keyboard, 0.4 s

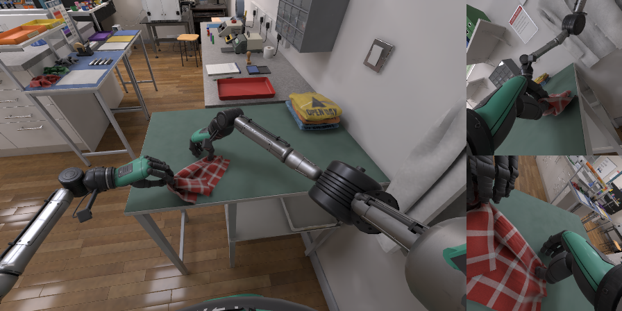R -109 506 478, -1 100 1, -90 -1 44, 34, tips 15 23 124, 21 71 125, 4 72 125, -13 72 122, -27 74 110. L -194 465 332, 63 74 23, -70 67 -24, 0, tips 16 -47 121, 22 -57 125, 4 -54 125, -13 -51 122, -27 -52 109. Base. Head -8 45. Camera 1423, 0 72 69, 100 0 0

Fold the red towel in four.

R> d4 f1 s2 x8 thumb 1 9 -2 index 0 -3 0 middle 0 -1 0 ring 0 -5 0 little 0 -5 0
